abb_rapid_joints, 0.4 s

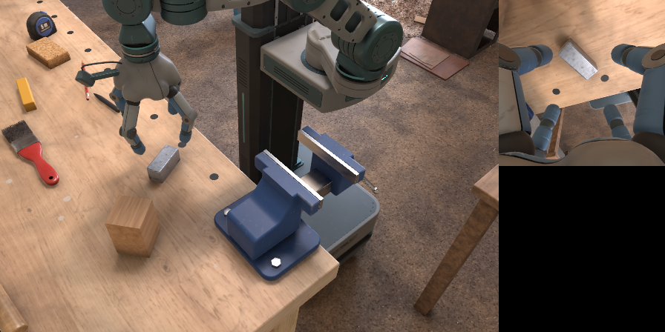R joints 27 70 41 51 27 88 119, 116 -545 997, -1 0 -100, -46 89 1, 98, tips 0 -59 157, 59 0 158, 0 59 158, -59 0 158. Torso joints 542. Camera 705 -791 1549, -53 42 -74, 63 78 0
MoveAbsJ [26.9,69.6,40.6,50.7,27.3,88.4,118.8], vmax, fine, tool0;
g_MoveTo 98.4;
Set_thumb [0.0,-58.7,157.2];
Set_index [59.2,0.0,157.7];
Set_middle [0.0,58.6,157.6];
Set_ring [-58.8,0.0,157.5];
Set_torso [541.9];

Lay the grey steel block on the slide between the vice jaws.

MoveAbsJ [21.0,76.1,47.6,42.3,27.9,89.9,117.5], vmax, fine, tool0;
g_MoveTo 98.6;
Set_thumb [0.0,-59.8,157.3];
Set_index [59.5,0.0,157.7];
Set_middle [0.0,59.0,157.6];
Set_ring [-59.1,0.0,157.6];
